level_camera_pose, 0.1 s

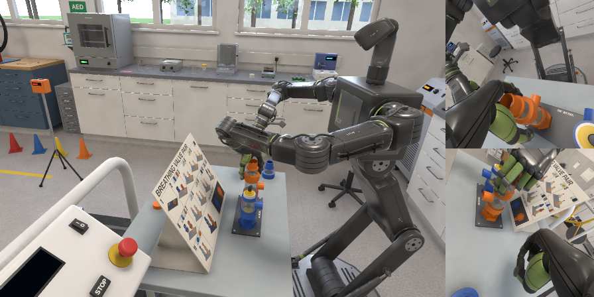R 137 583 1136, -1 100 0, -72 -1 -70, 0, tips 18 42 103, 19 52 105, 7 44 65, -10 42 58, -22 41 53. L 119 543 943, 1 100 -3, -78 -1 -62, 65, tips 15 -7 124, 24 -87 125, 6 -87 125, -10 -41 62, -22 -40 56. Base. Camera 692, 1 43 90, 100 -3 0
R534646534499600500428499430000t500500500i500500500m500500500r500500500l500500500 L530636486501600497422499438065t500500500i500500500m500500500r500500500l500500500 B500500500

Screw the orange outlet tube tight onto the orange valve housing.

Rt502513491i503488491m500500497r500500498l500501498 L529636486501600498432499426064i500501500m500501500r500500502l500500502
